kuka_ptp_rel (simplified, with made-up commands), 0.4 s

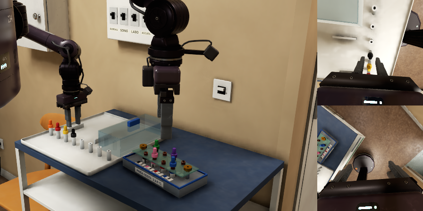R joints 135 32 -131 98 -71 35 148, 504 -199 355, 0 0 -100, 0 -100 0, 110. L joints 92 120 -120 124 -66 -17 49, 200 456 103, 0 0 -100, -67 -74 0, 32. Torso joints 895. Base. Camera 452 -897 620, 6 95 -31, 100 -5 2

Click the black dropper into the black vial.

R: PTP_REL {A1 0.05, A2 0.07, A3 0.03, A4 0.12, A5 -0.02, A6 -0.03, A7 0.04}
L: PTP_REL {A1 -0.38, A2 0.20, A3 -0.83, A4 -0.72, A5 1.25, A6 -0.01, A7 -1.25}
